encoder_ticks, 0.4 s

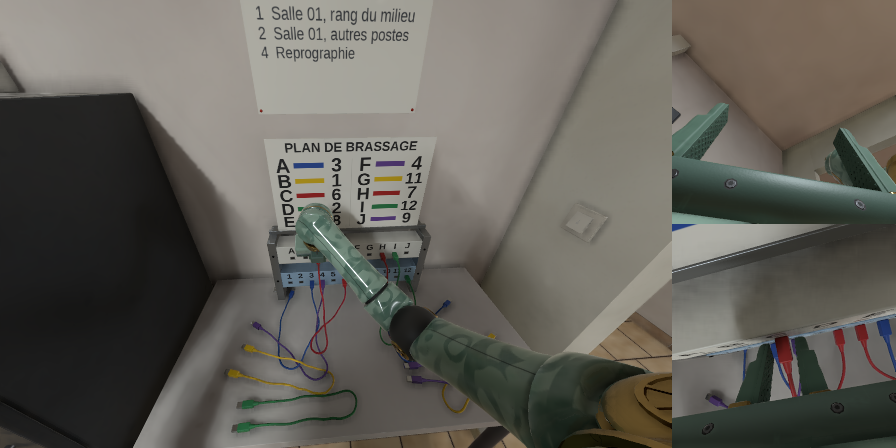R joints 48 7 -22 81 46 -122 80, 619 -210 1021, 44 -17 -88, -36 -93 0, 24. L joints -19 14 24 133 -143 -80 -82, 219 349 1302, 0 -14 99, -90 -44 -6, 110. Torso joints 408. Base. Head -25 32. Camera 124 -38 1467, 77 -36 -53, -42 -91 0
2598,2132,1795,2973,2576,657,2964,24,1826,2203,2327,3564,424,1143,1118,110,408,0,0,2048,1763,2412

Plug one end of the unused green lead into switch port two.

2590,2112,1814,3014,2589,592,2990,24,1826,2203,2328,3564,425,1142,1119,110,408,0,0,2048,1764,2412
